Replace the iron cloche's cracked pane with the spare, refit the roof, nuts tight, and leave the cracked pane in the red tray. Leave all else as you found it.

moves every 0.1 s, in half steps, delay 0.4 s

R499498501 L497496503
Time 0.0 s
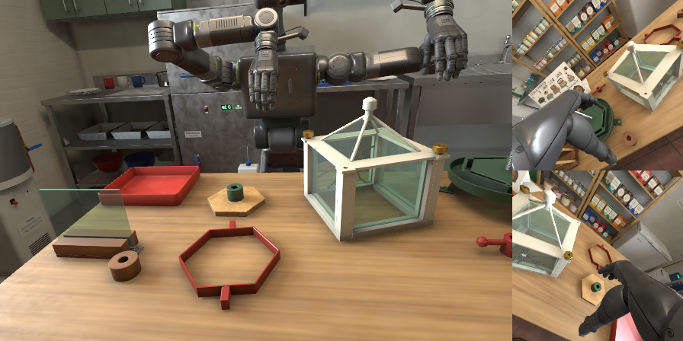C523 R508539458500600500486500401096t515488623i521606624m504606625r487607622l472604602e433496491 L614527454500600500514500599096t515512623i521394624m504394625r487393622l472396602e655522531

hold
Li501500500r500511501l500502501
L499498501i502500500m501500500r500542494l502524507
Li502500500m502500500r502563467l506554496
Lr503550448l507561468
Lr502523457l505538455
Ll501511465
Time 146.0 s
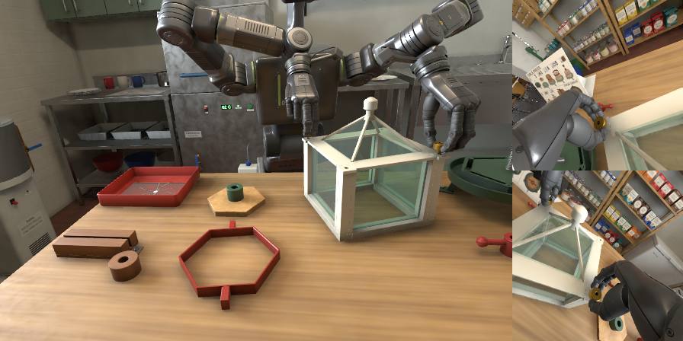C523 R530554433501600500492500400019t514529624i524562625m506563625r490540560l479540554e453485461 L590554394500600500472500596019t516471624i524437625m506437625r491460559l479460553e634492475

R501498504503606500500 L501496501500588503500
R503498503501608499500 L501496501500588503500
R501498501501608499500r499501499e553518492 L500496500501590501500i499508498r500499499l500499500
R501498504501608499500 L500496500501592501500
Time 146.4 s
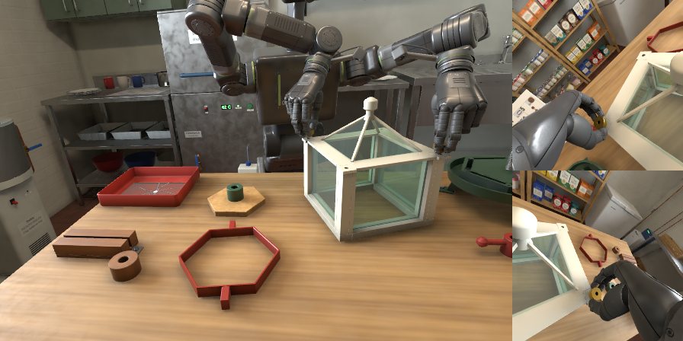C523 R530553433500600499430500429019t514529624i524562625m506563625r490541557l478541552e471481459 L590554394501600500537499593019t516470624i524436625m506437625r491459557l479460552e645501480

R503498503501604499500 L500496500500592503500e447528446
R501498501501594499500 L500496500500584503500
R503498503501576499500 L499496501501568501500
R501498501500544497500 L500496503501538501500
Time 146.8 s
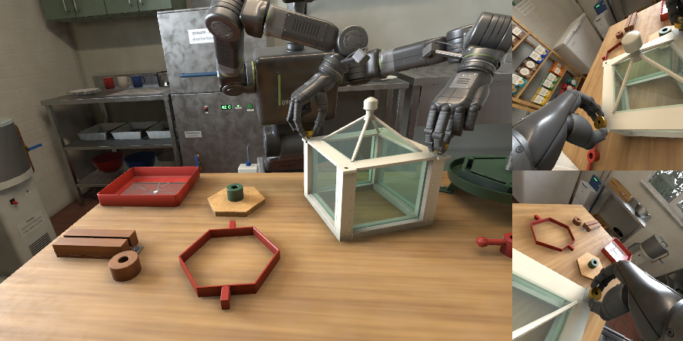C523 R530554433499600499400499494019t514529624i524563625m506563625r490542556l478541551e484483457 L590554394501600500583499555019t516470624i524436625m506436625r490458556l478458551e645511476

L500496503
hold
hold
R501498501501496499500t502512497 L499496501503496500500t498489497r500499500
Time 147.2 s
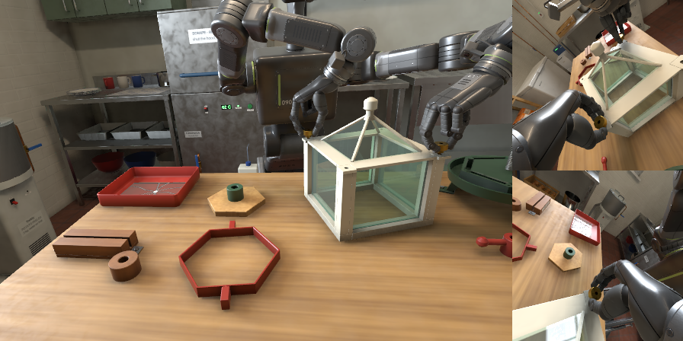C523 R530554434499600500412499547019t515530624i524563626m506564625r490543556l478541551e488487455 L591554394500600499600500510019t516470624i524435626m506436625r490458556l478458551e635516466

R500498503501492499500t501505499i499496499m500497499 L499496501501492499500t499495499i499504499m500503499
R500498503500476497500t500499500i500501500m500501500 L499496501501478499500t500501500i500499500m500499500r500501500
R501498501500456497500 L500496503501460499500r500501500
R500498503501428499500t499499500i500501500m500502500e497484508 L500498503503434500500t500501500i500498500m500498500e548484537
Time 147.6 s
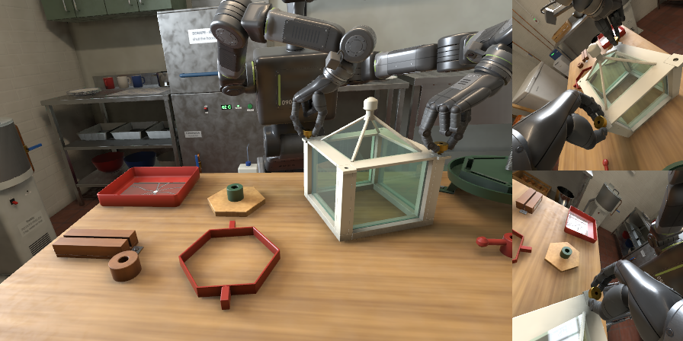C523 R530554434499600499415499553019t515530624i524563626m506564625r490543556l478541551e487488455 L591554394499600499600501504019t516470624i524435626m506436625r490458556l478458551e633516465

R500498503501406499500t500498500i500501500m500502500 L500498503501416501500t500502500i500498500m500498500
R499498501501396499500t500496500i500503500m500504500 L500498503500408500500t500504500i500497500m500496500
R499498501500392500500 L497496503500408500500i500497500e531458542
R496498501500392500500t500498500m500503500e450480511 L494496503500410500500
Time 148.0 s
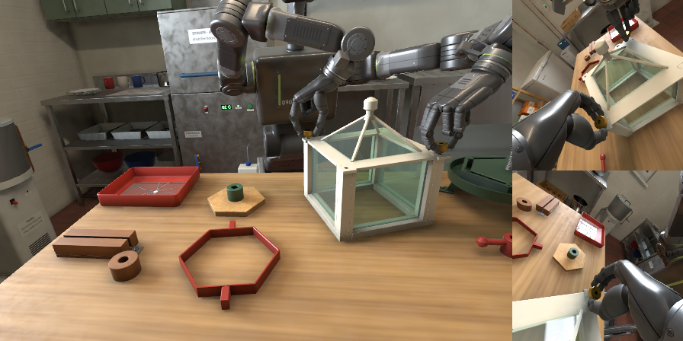C523 R530554434500600500406500534022t516528624i524566626m506565625r490543556l478541551e487487456 L591554394501600500597499523023t515471624i524433626m506434626r490458556l478458551e637515468

R497498503500394500500i500502500m500501500r500499502l500499501 L494496503500412500500r500500501l500501501
R497496503500394500500r500499504l500499504 L496496501499410501500i499500500r500502503l500500503
R497498503500396500500i499501499r500498507l500499503 L497498503500408500500t500501500r500501506l500501504
R497498503500398500500l501499505e411510507 L499498501500404500500i500501499r500501504l501503504e457446486
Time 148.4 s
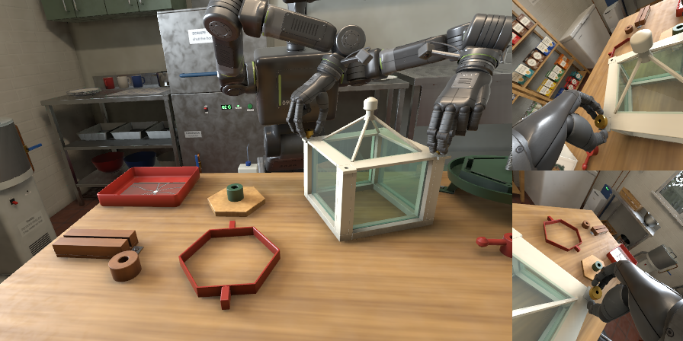C523 R530554434500600500407500464029t515525624i524569626m506569625r490543556l478541551e482483457 L591554394500600500567499575030t515475624i524430626m506430626r490458556l478458551e646509477

R499498501500396500500r500500504l501500503 L497496500500398500500r500500503l501502504
R499498501499400499500r500500502l500500503 L497496500500396500500r500500502l501501504e426454465
R496498501501404499500r500500502l500500502 L496498501500394500500r500500502
R496498501501408499500r500500502 L497498503500392500500r500500502e407474453
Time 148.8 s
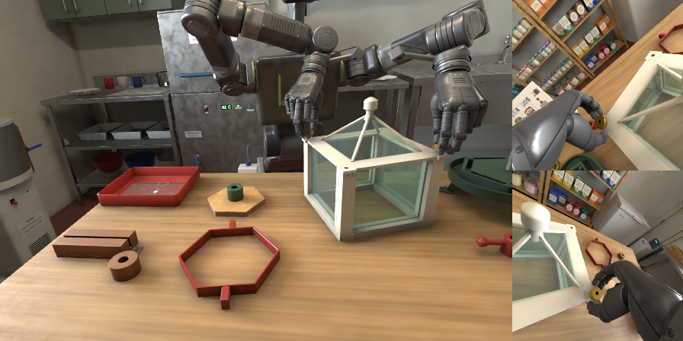C523 R530554434499600500454500411031t515524624i524570625m506570626r490541561l478540554e469482459 L591554394500600501511499599031t515475624i524429626m506430626r490459561l478459554e644499480

R499498501500410500500l501500501 L497498503501392499500r500500502l500500501
R499500501500412500500l501500501e430546513 L497498503501390499500r500500502
R499498501500412500500 L497498503501390499500
R500496500500420497500l500499501 L497500503501398501500e413530453
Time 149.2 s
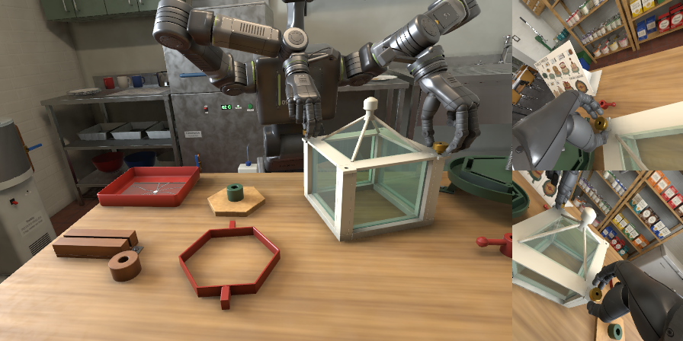C523 R530553434500600500521501402031t515524624i523570625m506570626r490540564l478540558e449487461 L591554394499600500444500583031t515476624i524430625m506430626r490460564l479461559e631489474

R500498500500432497500 L497498503501414501500
R501498501499458499500 L498498504500446500500
hold
L501498504500496500500
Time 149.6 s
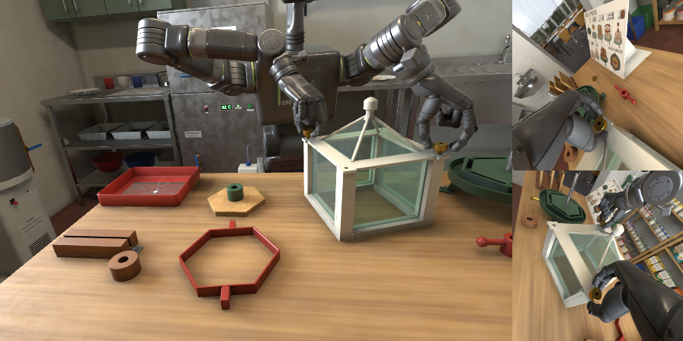C523 R530554434499600500568501426031t515524624i523570625m506570626r490541566l479540559e436496463 L591554394500600500405500531031t515476624i524430625m506430626r490460566l479461559e613489465

R500498503 L503498503
R499498501501500501500
hold
R501498501
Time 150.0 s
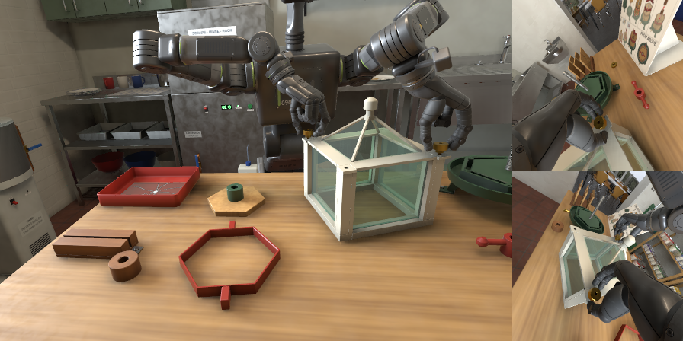C523 R530553433500600500587499451031t515524624i523570625m506570626r490541566l478539560e432502463 L590554394500600500400500490031t515476624i524430625m506430626r490460566l479461560e603494460

Rt500504500i500496500m500495499 L500498503500502500500t500496500i500503500m500506499
R503498503500504500500i500491500m500495499 L501496504500504500500i500509500
R500498503500506500500i500494500m500495500 L503496503500506500500i500506501m500506500
R500498503500506500500t500499500i500496500m500496500 L501498501500508500500t500497500i499504500m500505500
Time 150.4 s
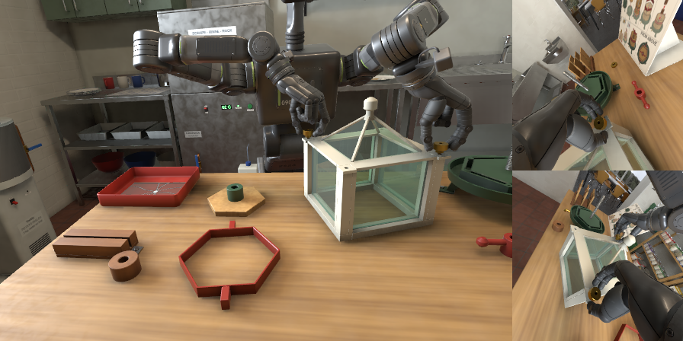C523 R530553433500600500587500452031t515524624i523570625m506570626r490541566l478539560e432502463 L590554394500600500400500490031t515476624i524430625m506430626r490460566l479461560e603494460

R500498503500512500500i500501500m500496500 L501498501500516500500t500499500i499501500m500501500
R501498501499524501500t500503500i500498500m500499500 L500498503500532500500t500493498i499503498m500502498r500500499l500500499
R500498503499542501500t501509498i499496499m500497499r500500498l501500498e517468503 L500498503499556501500t501487496i499506498m500504497r500500497l500500497e540476523
R501500504500564500500t501514497i499493498m500495498r500500497 L501498501499582501500t501485496i499507498m500506497l501500497
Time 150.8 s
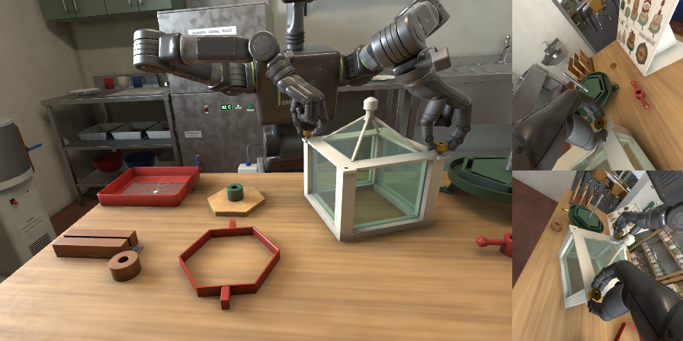C523 R530553434500600500586500449022t515527624i524564625m506565625r490541566l478539560e432502463 L590553394500600500400500493022t515473624i524436626m506436626r490460566l479461560e604494460

R501498504500582500500l501501497 L501496501499602501500i499508498m500507498r500500497
R501498501500590500500t502513497i499491498m500493497r500500497 L503496500500608500500r500500497l501499498e592492546
R501498501499590501500t502514496m500492496r500500497l501501498 L501496501500608500500l500500498
R501498501499592501500m500492497l500500498 L501498501500606500500r500500497l500500498e587512547
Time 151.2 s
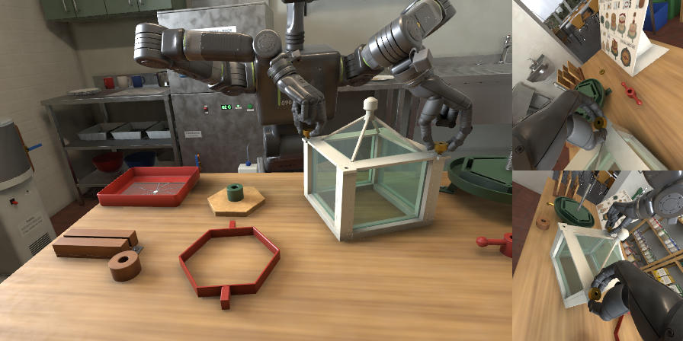C523 R530553434500600500574500432021t515528624i524564625m506564625r490541565l479539559e433499463 L590554394500600500402500521020t516471624i524436625m506436625r490460564l479461558e608491462

R501498501500594500500r500500497l500500498e597456489 L501498501499602501500t500486496l500500498
R501498501500598500500l500500498 L501498501499602501500r500499497l500499498
R500498503500602500500 L501498501499602501500
R501498504500604500500t503515496r500501497l500501498 L501498501499596501500
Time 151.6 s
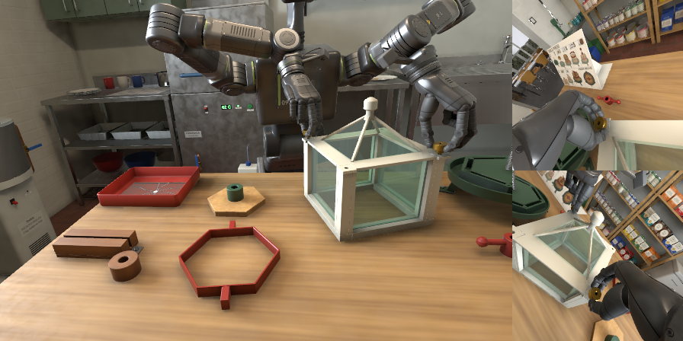C523 R530554434500600500522500403019t514529624i524563626m506563625r490541561l479540556e444489462 L590554394500600501442500581020t516471624i524437625m506437625r490460561l479460555e626489471

R501498504501604501500e595492493 L501496501500592500500r499499498l500499498e535550508
R500500503501604501500 L501496501501588501500
R500498503500606500500t504515496i498492497r500501499l500501499 L501498501501588501500
R500498503501608499500 L501498501500588503500
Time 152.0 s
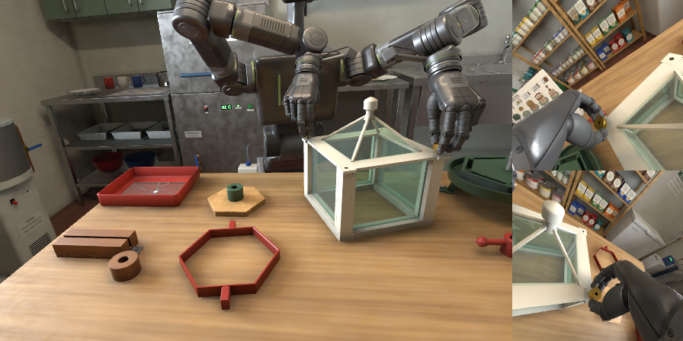C523 R530554434500600500465500406019t514529624i524563626m507563625r490540559l479540553e463482460 L590554394500600500500500600020t515471624i524437625m506437625r491459558l479460553e641495479

R501500501501608499500e553520489 L500498500501590501500e480546461
R501500501501608499500 L499498501501594501500
R501498501501604499500 L499498501501590501500
R501498501501594499500 L499498501501582501500
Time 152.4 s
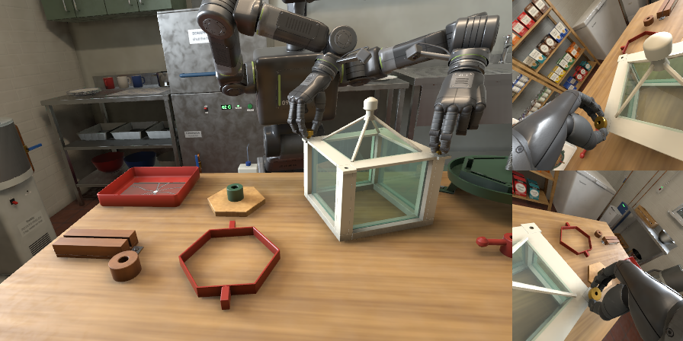C523 R530554434500600499408499460019t515529624i524563626m507563625r490542556l478541551e479482458 L590554394501600500564500577019t516471624i524436625m506437625r490458556l478459551e646506479

R501498501501574499500 L499498501501566501500e438512451
R501498501501540499500 L498498504501538501500t498488496r500499500
hold
hold
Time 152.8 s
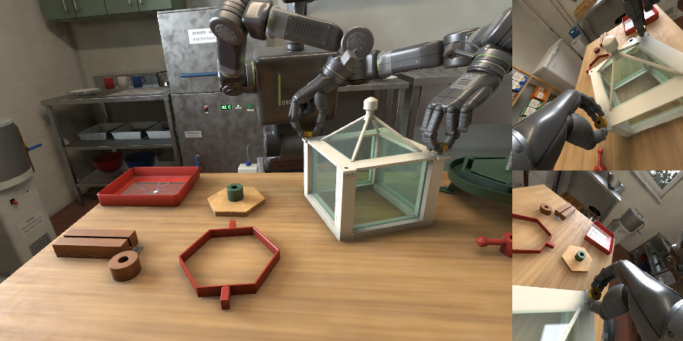C523 R530554434499600499405500531019t515529624i523563625m507563625r490542556l478542551e487486456 L591554394500600499596500526019t516470624i524436625m506437625r490458556l478459551e640514471

hold
R500498503500498497500t501508498i499494498m499495498r500501500 L499496501503496500500t499493498i499505498m500504498
R500498503500492497500t500501500i500499500m500499500r500501500 L499496501503492500500t500499500i500501500m500501500
R500498503501476499500t500499500i500501500m500501500r500499500 L499496501501478499500t500501500i500499500m500499500
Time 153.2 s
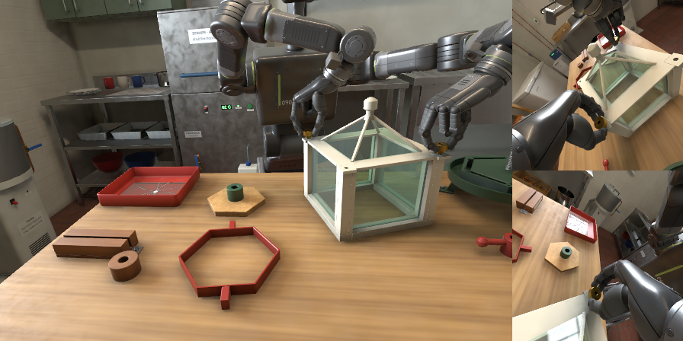C523 R530554434499600500415499553019t516529624i524564625m507563625r490542556l478542551e487488455 L591554394499600499600501503019t515470624i524436625m506436625r490458556l478459551e633515465

R500498503501456499500t500499500i500501500m501502500r500499500e505490506 L498496504501460499500t500501500i500499500m500499500
R500498503500428500500t500498500i500502500m500502500 L498498504501436499500t500502500i500498500m500498500
R500498503500406500500t500497500i500502500m500503500 L498498504501416501500t500503500i500498500m500497500e553472551
R499498501500396500500t500497500i500504500m500504500 L497498503501408501500t500502500i499497500m500497500
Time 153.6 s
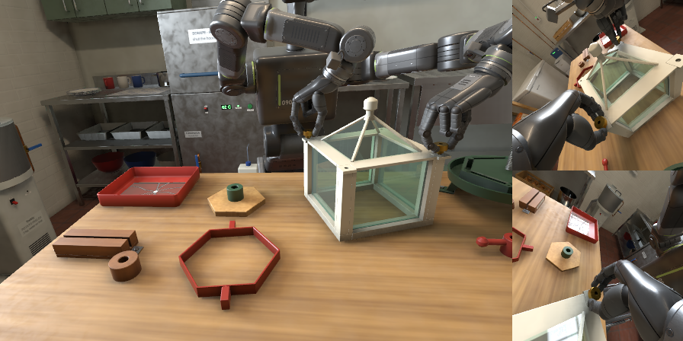C523 R530554434500600500413500550021t516528624i524565626m506564626r490543556l478542551e487488455 L591554394499600499600501507021t515471624i524435626m506436625r490457556l478459551e634515465

R497498503500392500500e460480510 L497496503500408500500
R496498501500394500500r500500501l500500501 L496496501500410500500i500499500
R496498501500394500500t499499500r500500503l501498503 L494496503500410500500t500501500m500499500r500501502l500500503
R499498501501394499500r500499503l500499503e428492507 L497498503500410500500t500502501r500502506l500501503
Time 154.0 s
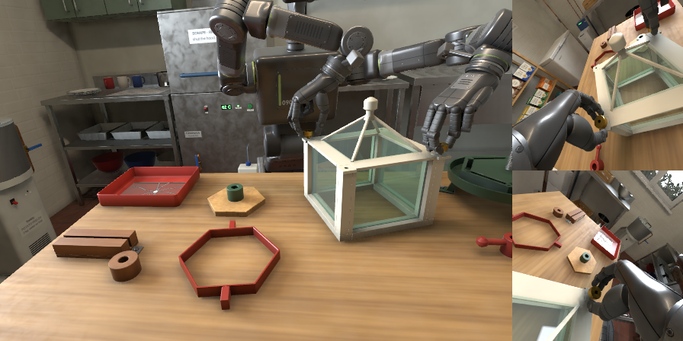C523 R530554434500600500400500500027t516526624i524568626m506567626r490542556l478542551e486485457 L591554394500600500586500551027t515473624i525432626m506433626r490457556l478459551e642512473

R499496501500396500500i500499500r500499507l501498505 L496498501500410500500r500501505l501502506
R497498503500398500500l500500503 L496496501500404500500
R497500503500398500500l500500503 L499498501500398500500i499500500r500500502l500500503e437446477
R497498503500400500500r500500502l500500502 L497496500500396500500r500500502l500500502
